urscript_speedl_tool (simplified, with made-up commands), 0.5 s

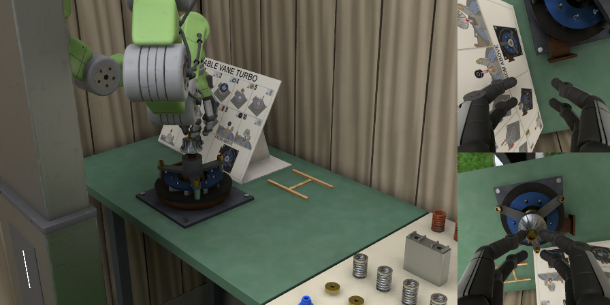R -102 583 1499, 0 100 1, -53 -1 85, 20, tips 18 -18 147, 18 17 146, -18 18 147, -18 -18 147. L -112 628 1693, 0 100 0, -91 0 -41, 53, tips 18 34 147, 18 -34 147, -18 -34 146, -18 34 147. Base. Camera 773, -1 40 92, 100 3 0

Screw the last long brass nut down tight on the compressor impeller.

right: speedl(in_tool([0.006, -0.072, -0.057, 0.00, 0.00, 0.00]), a=5)
right: rq_move(148)
right: set_thumb([0.000, -0.033, 0.000])
right: set_index([0.000, 0.038, 0.001])
right: set_middle([0.000, 0.036, 0.000])
right: set_ring([0.000, -0.036, 0.000])
left: speedl(in_tool([-0.001, 0.000, 0.000, 0.00, 0.00, 0.00]), a=5)
left: rq_move(148)
left: set_thumb([0.000, 0.000, 0.000])
left: set_index([0.000, 0.000, 0.000])
left: set_middle([0.000, 0.000, 0.000])
left: set_ring([0.000, 0.000, 0.000])
set_base([0.000, 0.000, 0.000])
